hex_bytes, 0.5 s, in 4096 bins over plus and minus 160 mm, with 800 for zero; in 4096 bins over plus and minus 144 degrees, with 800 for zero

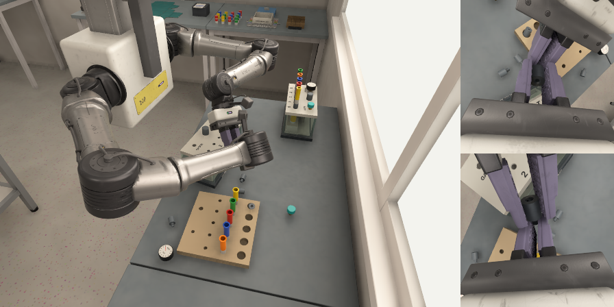R 20 573 628, -25 71 66, 94 -1 35, 7. L 10 550 656, 25 71 -66, -84 -18 -52, 18. Base. Camera 739, 0 67 74, 100 -1 0

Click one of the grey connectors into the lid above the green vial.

800800800801801803BED7FF806802802802803FF2800800800
